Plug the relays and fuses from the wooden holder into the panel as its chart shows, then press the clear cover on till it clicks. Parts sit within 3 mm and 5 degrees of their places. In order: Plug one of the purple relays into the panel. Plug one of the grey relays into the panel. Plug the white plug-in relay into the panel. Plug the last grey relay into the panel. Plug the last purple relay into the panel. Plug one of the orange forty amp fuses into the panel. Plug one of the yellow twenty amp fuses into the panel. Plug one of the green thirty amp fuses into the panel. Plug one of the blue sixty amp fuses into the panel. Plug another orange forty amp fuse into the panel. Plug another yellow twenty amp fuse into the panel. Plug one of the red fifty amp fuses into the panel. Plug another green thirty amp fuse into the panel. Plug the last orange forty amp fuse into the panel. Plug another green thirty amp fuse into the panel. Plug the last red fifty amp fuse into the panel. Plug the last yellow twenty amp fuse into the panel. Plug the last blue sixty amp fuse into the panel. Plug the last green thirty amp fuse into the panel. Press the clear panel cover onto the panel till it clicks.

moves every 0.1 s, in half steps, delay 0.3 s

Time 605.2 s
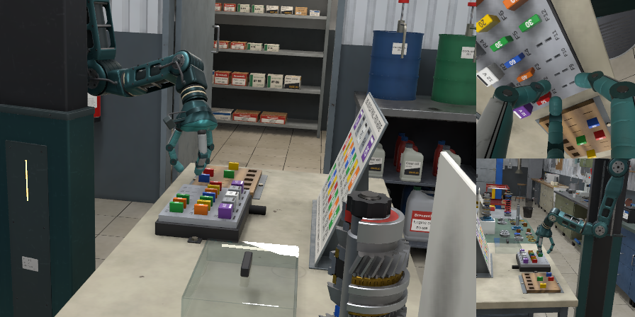C515 R477601591502600499461502592030t500484653i532519652m486508652e411557637

R515500607
R515500605
R515502605
R515506599503500501500
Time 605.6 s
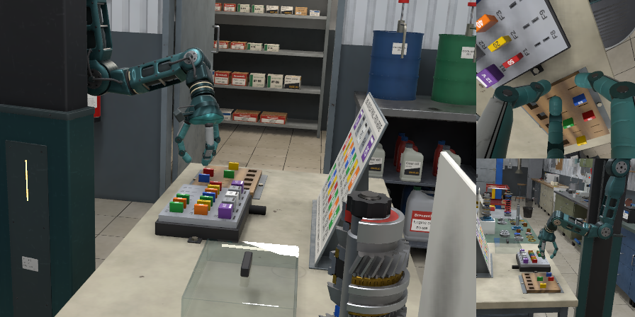C515 R480601614502600499462501593030t500484653i532519652m486508652e409557641

R514512590
R511528570
R508544548501500502500
R504552524
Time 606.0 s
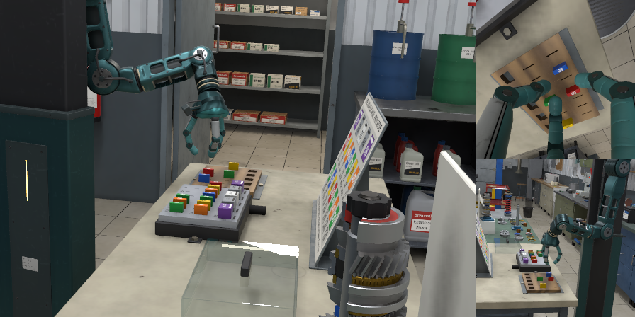C515 R483602636501600499462501593030t500484653i532519652m486508652e412557644

R501550508503500501500
R500542500
R499532498
R500522500
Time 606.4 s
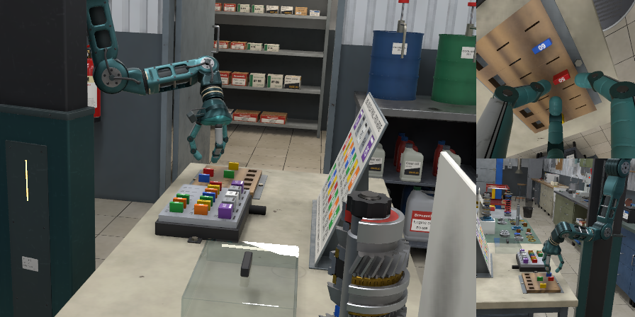C515 R485610647500600499463501593030t500484653i532519652m486508652e415556646

R500514500
hold
R500502500
hold
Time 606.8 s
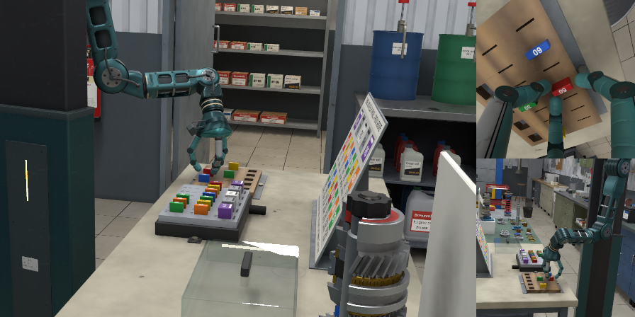C515 R485618647500600500463500593030t500484653i532519652m486508652e415556646

hold
Rt500504500i499499501m502499501
Rt500506500i497498501m503498501
Rt500506499i496498500m504498500
Rt500506500i495497500m505497500
Rt500500499i495497500m501499499
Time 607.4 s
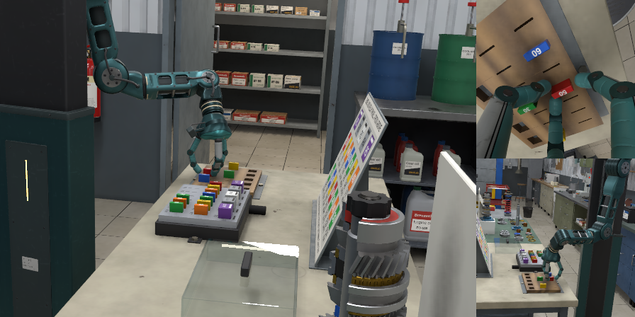C515 R485619647500600500463500593029t500485653i532519652m486508652e415556646

R500498500t500500499
R500492500t500510495i490494496m513493493
R500484500t500519490i480489490m523487485
R500468500t500519490i480488490m523486485
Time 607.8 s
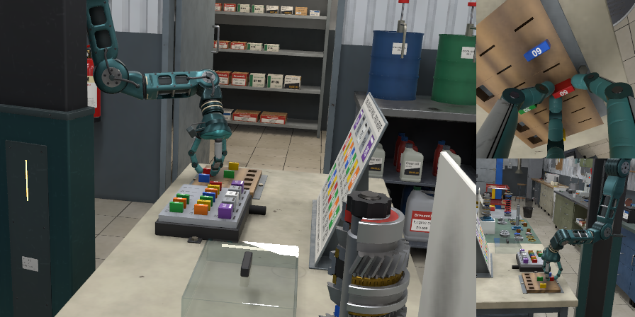C515 R485618647500600500463500593022t500489654i528516653m488507654e415556646

R499452496
R498440482t500517491
R493436462t500518490i480488490m524485483
R489448432t500520489i477487489m527484481
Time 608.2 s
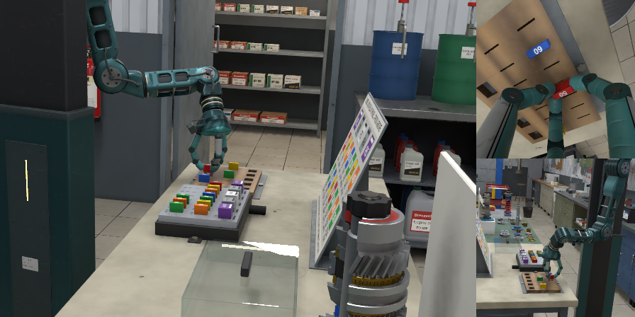C515 R485615647500600500463500593018t500491652i526515652m489507653e415556646

R486468403t500522487i474485487m529482478
R484486391t500523485i473485485m530482476
R485496389m530482476
R485500387t500523486m530482477
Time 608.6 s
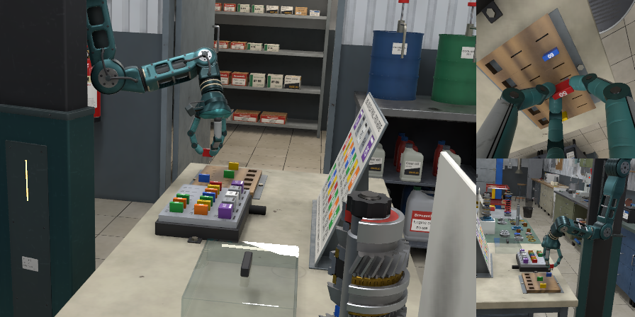C515 R484602639500600501463500593018t500491652i526515652m489506653e413556644

R485500387
R485500387
R485500389
R484500391i474485486m530481477
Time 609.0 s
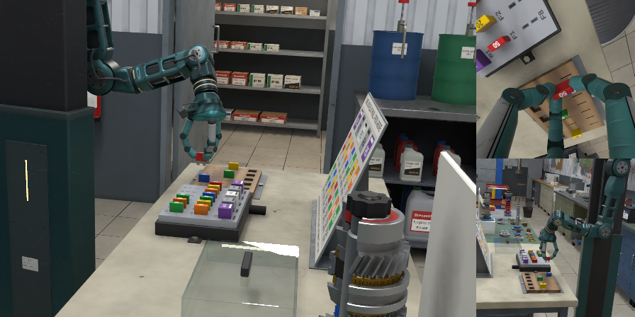C515 R481600615500600501463499593017t500491652i525515651m489506653e411557640

R485502395m530481477
R488506409t499523486m530481477
R491512425t499523486m529481477
R493524449t499523486m529481477
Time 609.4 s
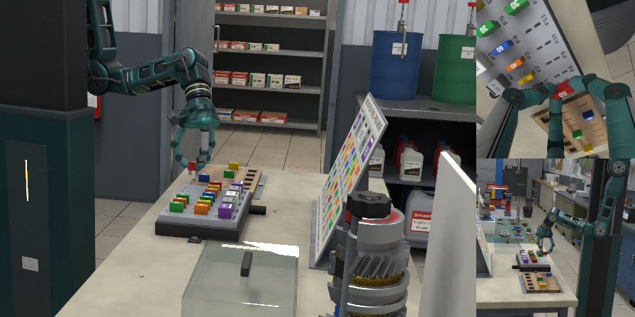C515 R477600591500600501463499593017t500491652i525515651m489506653e413556636

R496532470t499523486i473486486m529481476
R498528488t499523486i473486486m530481476
R499518498t499517490i480490491m523484483
R500510500t499516491i482491492m522485485
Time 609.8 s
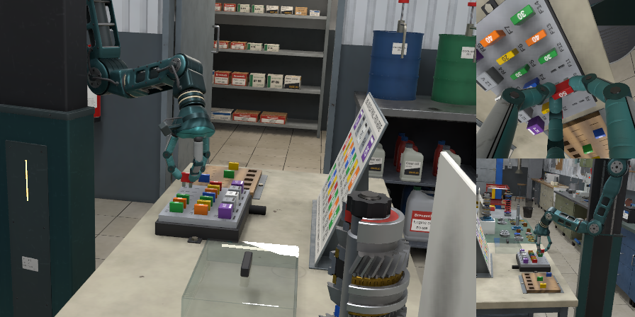C515 R475603575500600501463499593017t500491652i525515651m489506653e416555630

Rt499516491i481491492m522484484
Rt499516491i481491492m522484484
Rt499516491i481491492m522484484
Rt499516491i481491492m522484484
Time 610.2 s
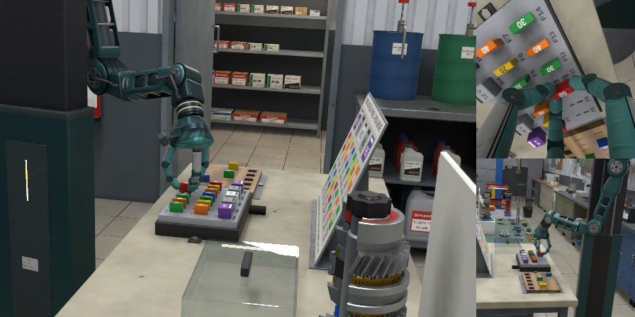C515 R475608573500600501463499593018t500491652i525515651m489506653e416555630

R497500499503500497500t499516491i481491492m522484484
R497502497507498496500t499516491i481491492m522484484
R499506496t499516491i481491492m522484484
R499508498t499516491i481491492m522484484
R500510500502500499500t499516491i481491492m522484484
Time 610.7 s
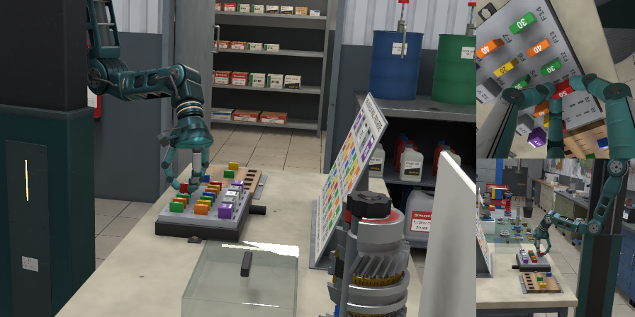C515 R475608573501600501463499593018t500491652i525515652m489506653e416555630

R501512502t499516491i481491492m522484484
R498512501499500498500t499518490i480490491m523483482
R498512501499500496500t499520488i477489489m526481479
R498514501500500494500t499522487i474487487m528480477
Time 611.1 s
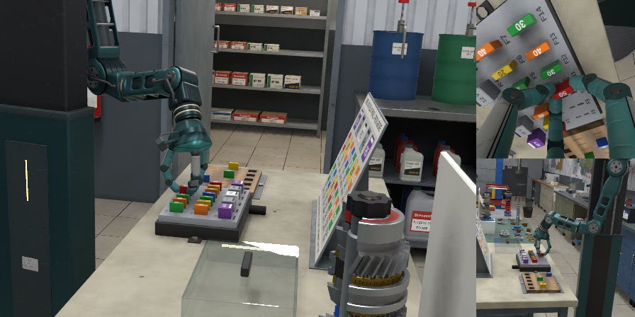C515 R475610573502600504462497592018t500491652i525515651m489506653e416555629

R498516501500500494500t499523485i473486486m529479475
R496518501t499523486i474487487m529480476
R496518501499500496500t498523486i474487487m529480476
R498520501t498523486i474487488m529480477
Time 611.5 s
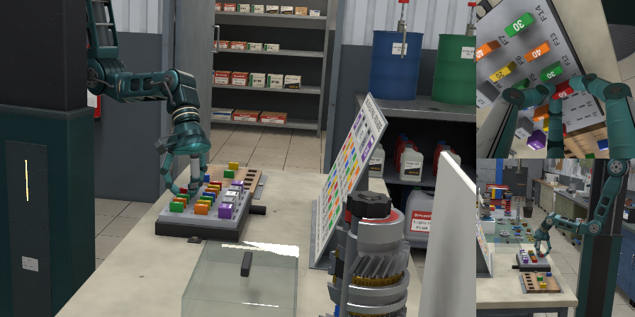C515 R475611573505600504462498592017t500491652i525514651m489506653e415555629

R498518501t498523486i474487488m529480477
R498508501501500502500t498523486i475487488m529479476
R500502500501500504500t498523486i475487488m529479476
R500498500502500506500t498523486i475488488m529479476
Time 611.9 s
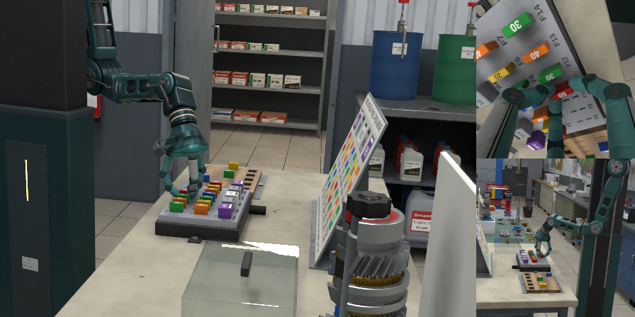C515 R475612573508600503462500592017t500491652i525514651m489506653e414556630

R500496500502500506500t498523486i475488488m529479476
Rt498521487i478489490m526481479
Rt498518490i482492493m522482483
Rt498520488i479490491m526480479
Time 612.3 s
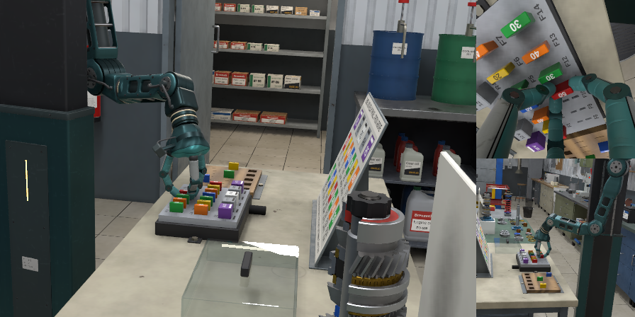C515 R475612573506600504462499592017t500491652i525514651m489506653e415555630

Rt498522486i476488488m529479475
Rt499506495i495498497m513490491
Rt500492499i508505500m496502501
Rt500492498i508504499m495503500
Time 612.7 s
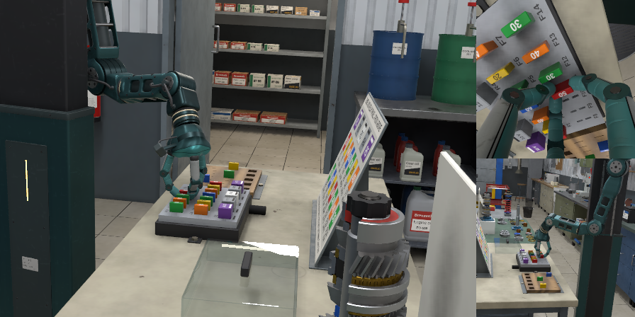C515 R475612573504600504462498592017t500491652i525515651m489506653e415555629

Rt500492498i508505499m494503500
Rt500494501i504502500m497501500
Rt500497504i500500501m501499500
Rt500504503i498499501m503498500
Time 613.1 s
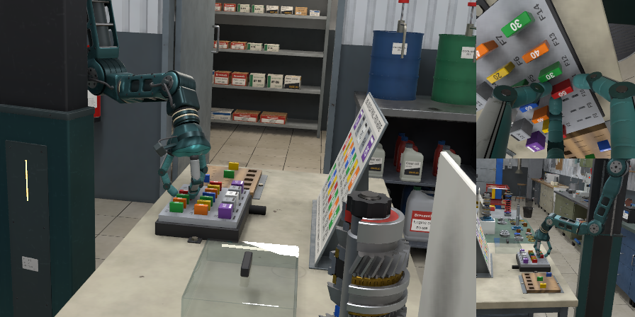C515 R475612573504600504462498592029t500485650i531518651m486508653e415555630

Rt500507502m503498500
Rt500508501
Rt500507500
Rt500500499m502499499
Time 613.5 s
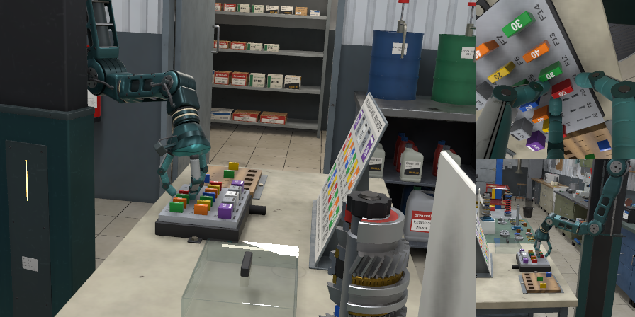C515 R475612573504600504462498592030t500484653i533519651m486508653e415555630

Rt500496498m503498499
Rt500492498m505497498
R500498500t500492498
R500492500t500494500m505497499
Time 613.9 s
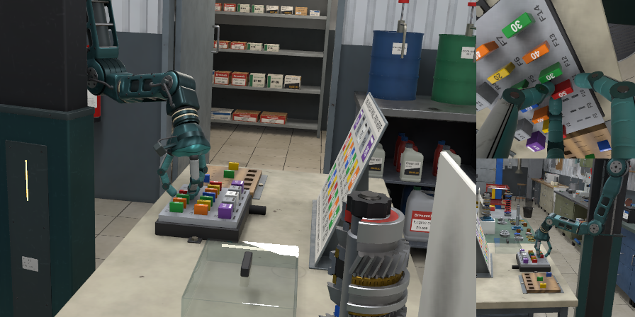C515 R475612573504600504462498592026t500489653i532518651m486508653e415555629

R499488498t500498501
Rt500503503m503498499
R499496498t500505501m502499498
Rm501500498
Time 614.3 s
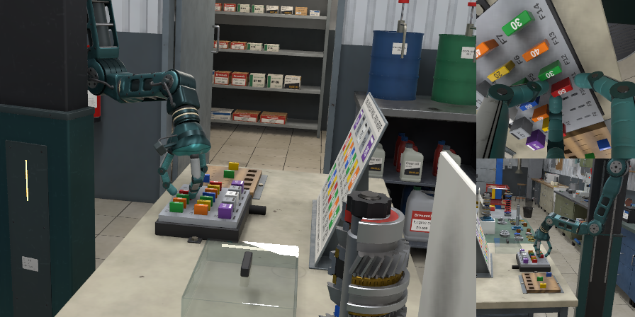C515 R475611573504600504462498592030t500481651i532518651m489507653e415555630

R500500500m499501498
R500494500
R500486500m499501499
R502472506m499500500
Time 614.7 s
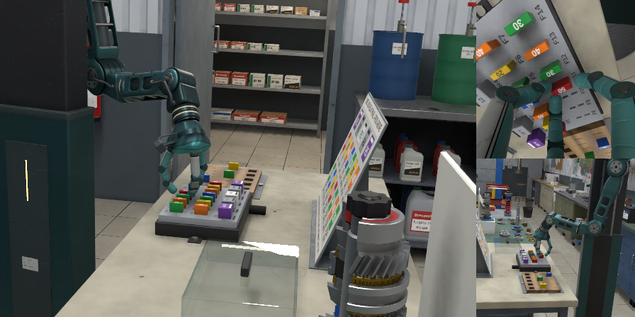C515 R475610573504600504462498592027t500485653i532518651m488507653e415555629

R503460514t500499500m500500501
R512464540i500500501m500500501
R522478571
R527492592499500503500
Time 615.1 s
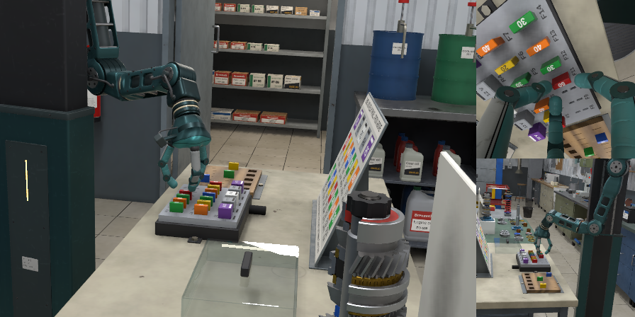C515 R475606574504600504462498592028t500485653i532518651m487508652e415555630

R530498602
R532500605
R532500605501500502500
R532502605m499500500
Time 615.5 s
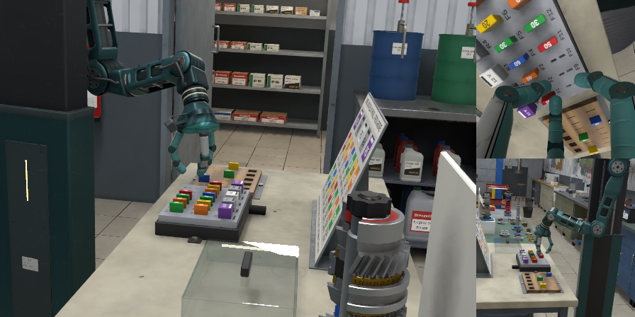C515 R479602589504600503462499592029t500484653i532518652m487508653e414556634

R534502605501500502500
R534500605
R532498605501500502500
R531500604
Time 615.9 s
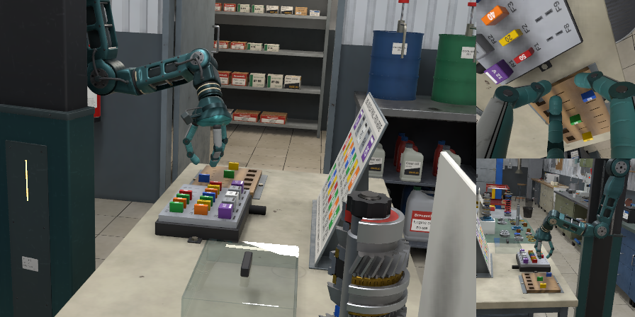C515 R486602612503600502462499593029t500484653i532518652m487508653e414556639

R531500604499500503500
R533500603
R534500605
R530502602
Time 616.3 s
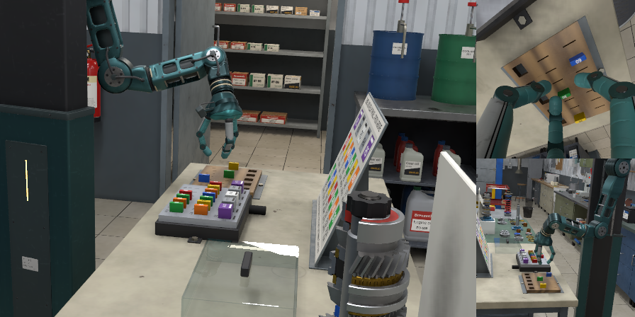C515 R493602634502600501462499593029t500484653i532518652m486508653e419555643

R528504596501500502500
R525520578
R518538559
R510550535
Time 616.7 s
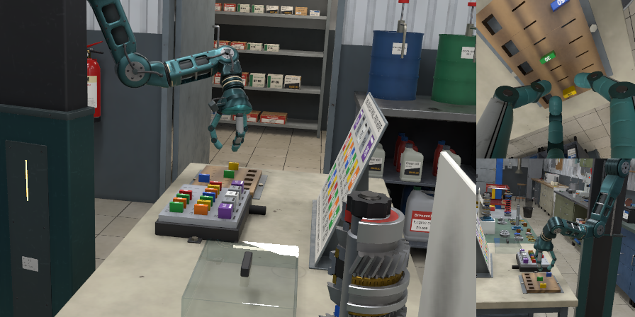C515 R499602656501600500462500593029t500484653i532518652m486508653e429552651

R505552513
R501546502
R500538500
R499526498
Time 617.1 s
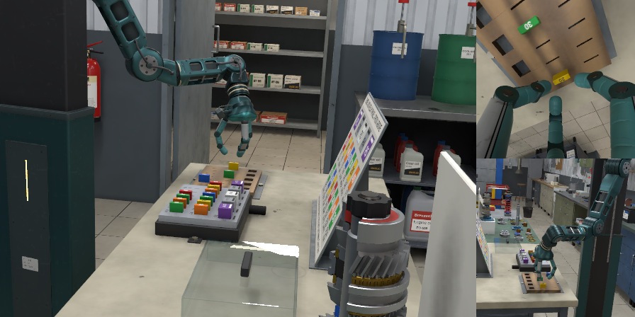C515 R503611667500600500462500593029t500484653i532518652m486508653e436548657

R500516500
R500510500
hold
hold
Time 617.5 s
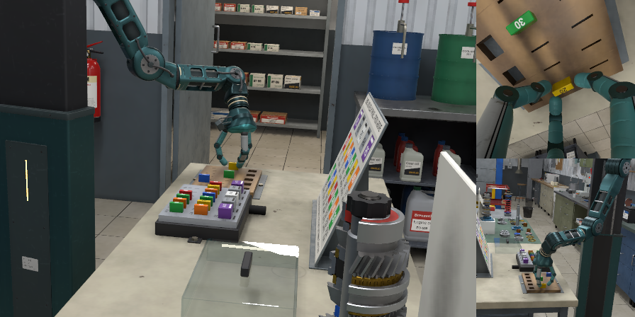C515 R503618667500600500462500593029t500484653i532518652m486508653e437548658

R497498499t500501500m501499500
Rt500505500i496498500m504497500
R498500501
Rt500505500i496498500m505497500
Rt500500499i496498500m501500499
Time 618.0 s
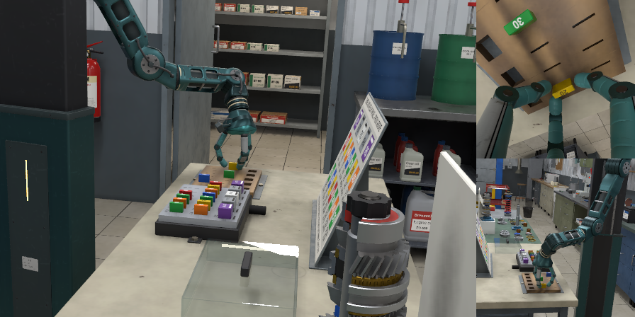C515 R503619667500600501462500593029t500485653i532518652m486508653e437548658

Rt500500499i496498500m500500499
R500494500t500510495i490494496m512493493
R500484500t500518491i481489491m523487486
R500470500t500518491i480489491m523487485
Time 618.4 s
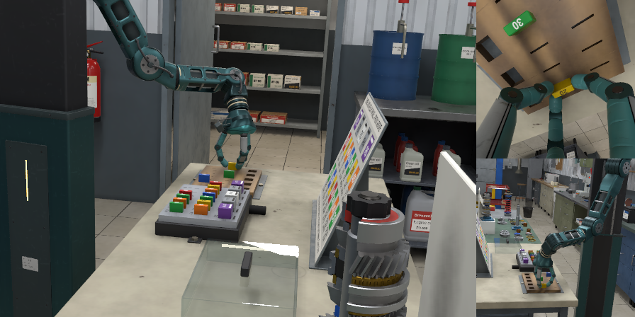C515 R503618667500600501462500593022t500488653i528516653m488507653e436548658

R499458498
R496444489m522487485
R490438472m522487485
R483446443498502501500t500517490i480489491m524486484
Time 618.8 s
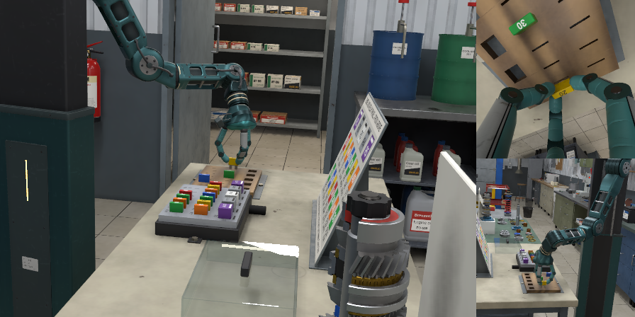C515 R503614667500600501462500593018t500490652i526515652m489506653e436548657

R474462418t500520489i477487489m526484481
R469480403t500522487i475486487m528483478
R467494397t500523486i473485486m529482477
R467500397m530482477
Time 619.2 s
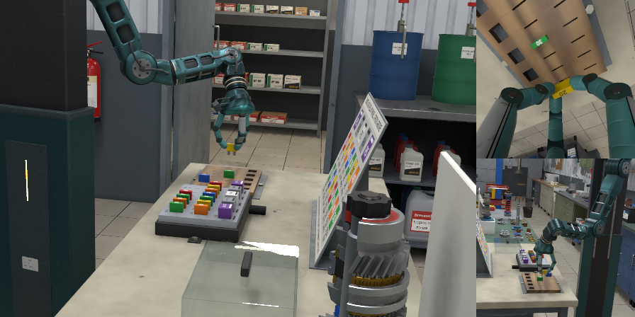C515 R500602659500600500463500593018t500490652i526515651m490506653e432550654

R468500399i474485486m530482476
R470500398t500520488i477487488m527483479
R470500398t500517490i481489491m523485483
R467500397t500516491i482490492m522486485
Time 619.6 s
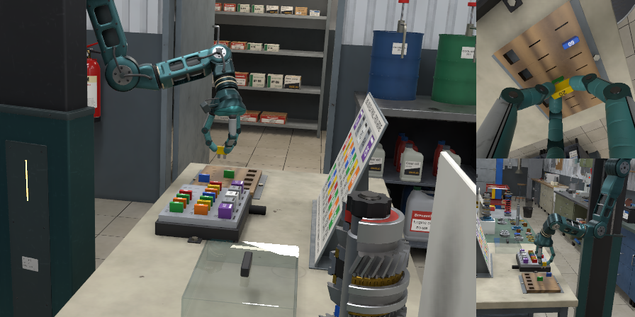C515 R493601637500600500463500593017t500490652i525515651m490506653e423554646

R467500397t499517490i481489491m523485483
R467502397t499519489i478488489m526484481
R470500398t499522487i475486487m528482478
R469500403t499522486i474486486m529481476
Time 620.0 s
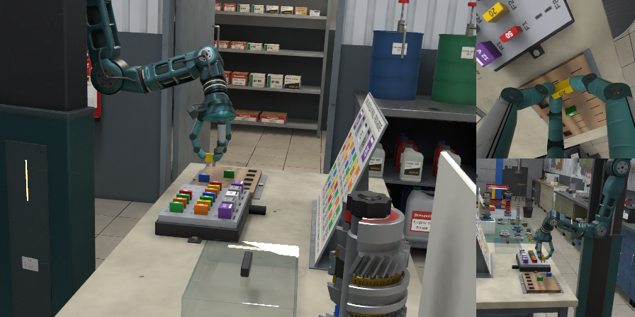C515 R486601615500600500463500593018t500490652i525515651m489506653e417556640

R471500408t499522486i474486486m529481476
R475506422t499522486i474486486m529481476
R480514435t499522486i474486486m529481476
R485524456t499522486i474486486m529481476
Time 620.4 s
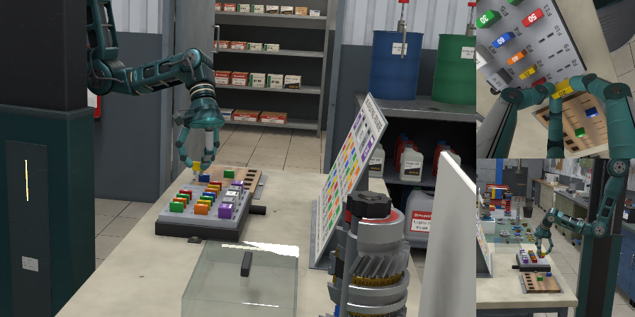C515 R480601593500600501463499593017t500490652i525515651m490506653e414556636

R492530477t499517490i480490491m523484483
R497526491t499516491i482491492m522485484
R499516498t499516491i482491492m522485484
R500508500t499516491i482491492m522485484
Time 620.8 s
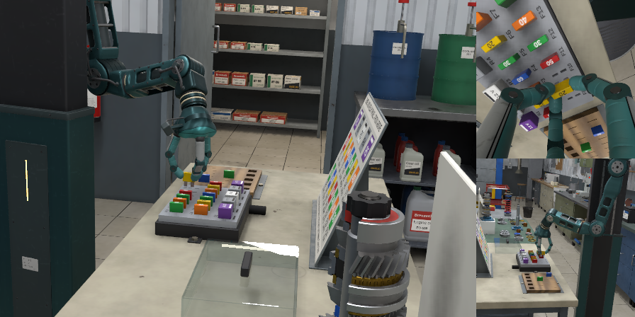C515 R476605581500600500463500593017t500490652i525515651m490506653e415556633

Rt499516491i481491492m522485484
Rt499516491i481491492m522484484
Rt499516491i481491492m522484484
Rt499516491i481491492m521484484
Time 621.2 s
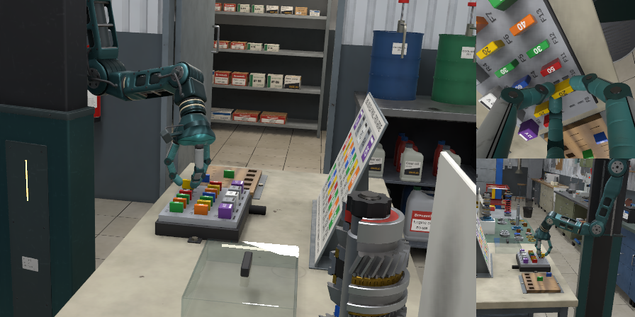C515 R476608580500600500463500593018t500490652i526515651m489506653e414556633

R498502501503498497500t499516491i481491492m521484484
R498504501506498494500t499516491i481491492m521484484
R498508501t499516491i481491492m521484484
R500510500501500497500t499516491i481491492m521484484
R500510500t499516491i481491492m521484484
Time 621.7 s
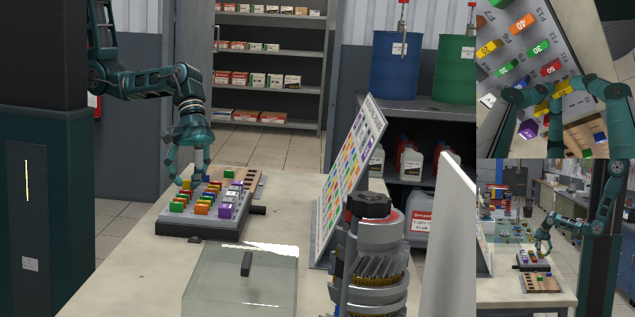C515 R476608581501600501462499593018t500490652i526515651m489506653e414556633

R500510500t499516491i481491492m521484484
R500514500499500498500t499517491i480491491m523483483
R498514501501500496500t499519489i477489489m525482480
R498514501501500496500t499521487i475487487m528480477
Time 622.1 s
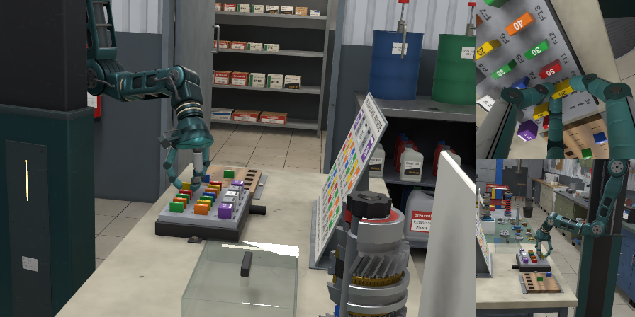C515 R476610581503600503462499593018t500490652i525515651m489506653e413556633

R498516501501500496500t499522486i474487487m529480476
R496520501498500494500t499522486i474487487m529480475
R497520503498500494500t498522487i475488488m528480477
R497520503t498522487i475488489m528480477
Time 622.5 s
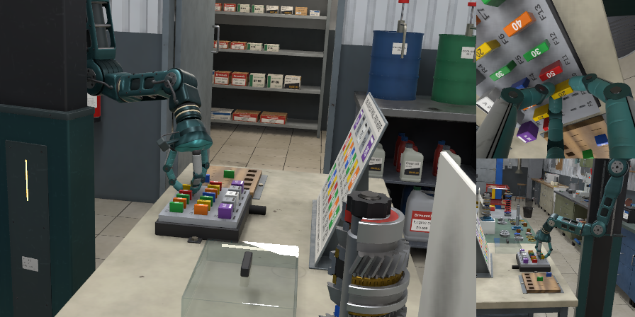C515 R476611580506600502462500593017t500490652i525514651m490506652e412556633

R498514501t498522486i475488488m528480476
R498510501501500504500t498522486i475488488m528480476
R500504500502500506500t498522487i475488489m528480477
R500500500502500506500t498522486i476488489m528479476
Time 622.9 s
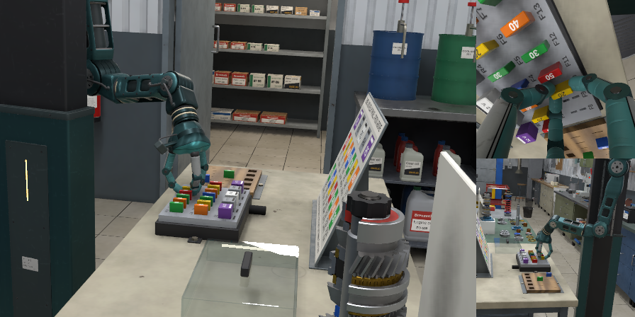C515 R476612581510600501462502593017t500490652i525514650m490506652e410556635

R500498500501500504500t498522487i476488489m529479476
Rt498522486i476488488m529479475
Rt498517490i482492493m522482483
Rt498516491i484493494m521483484
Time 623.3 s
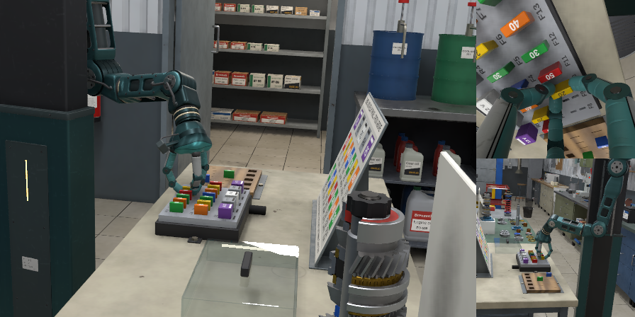C515 R476612581506600502462500593017t500490652i525514651m490506652e412556634

Rt498516491i484493494m522482482
Rt500499499i504503500m506495496
Rt500492500i508505500m494504500
Rt500491499i507504499
Rt500490499i508504499m494504499
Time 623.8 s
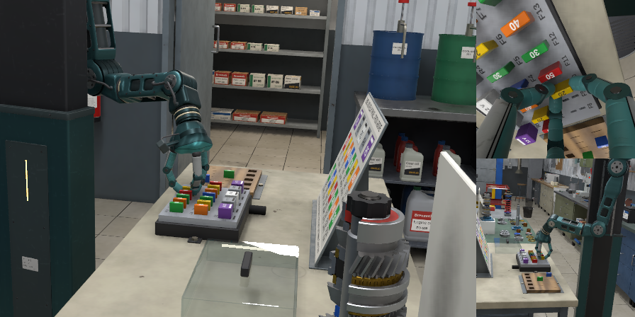C515 R476612581506600502462500593018t500490652i525515651m489506653e412556634

Rt500498500i502501500m498501500
R500500500t500505501i499499500m501499500
Rt500507503i497499501m503498501
Rt500507502
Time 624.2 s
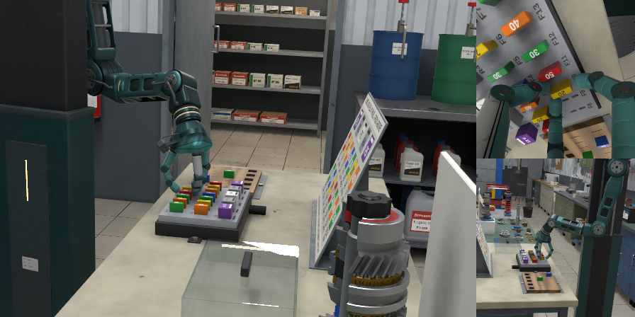C515 R476612581506600502462500593034t500481651i533519650m484509652e412556634

Rt500509500
Rt500502499
Rt500498498
Rt500492498
